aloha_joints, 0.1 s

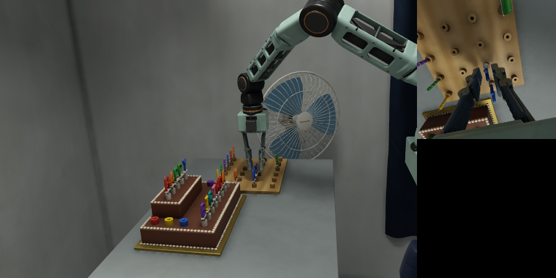R joints -7 50 -38 91 37 53 45, 548 -174 72, 0 0 -100, -100 -1 0, 24. Torso joints 440. Base. Camera 302 1108 539, 29 -92 -27, -96 -28 -8
[-0.128, 0.878, -0.672, 1.582, 0.649, 0.918, 0.785, 0.18, 0.440, 0.000, 0.000, 0.000]

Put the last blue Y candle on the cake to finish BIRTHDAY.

[-0.125, 0.883, -0.665, 1.587, 0.654, 0.904, 0.780, 0.18, 0.440, 0.000, 0.000, 0.000]
